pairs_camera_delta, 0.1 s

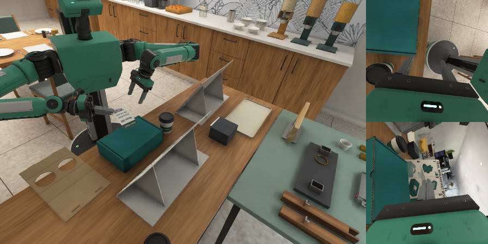R -306 -44 843, 97 12 19, 22 -69 -69, 0. L -241 -126 1006, -44 78 45, -73 -60 31, 70. Base. Camera 1529, 8 -77 -63

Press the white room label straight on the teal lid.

R: position x=-3 y=+8 z=+7 rotation rx=+0.0 ry=+0.2 rz=+0.2 | L: position x=+8 y=+16 z=-17 rotation rx=-2.5 ry=-4.9 rz=-2.7 grip=-18 | base forward=+0 left=+0 turn_left=+0.0
